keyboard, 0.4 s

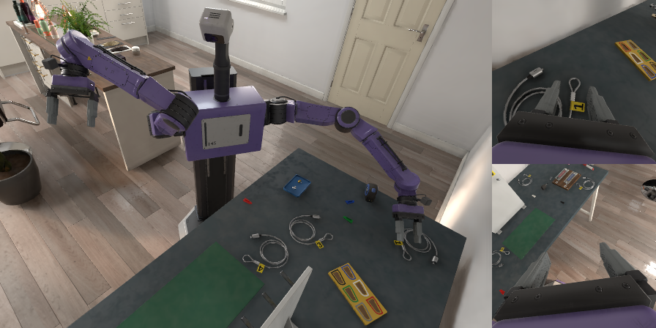R -466 457 668, -1 75 -66, -100 -4 -3, 94. L 653 839 581, -6 57 -82, -100 0 7, 52. Base. Camera 886, 4 66 75, 100 -6 0

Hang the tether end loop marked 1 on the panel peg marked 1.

L> a3 f22 s9 e1 x20
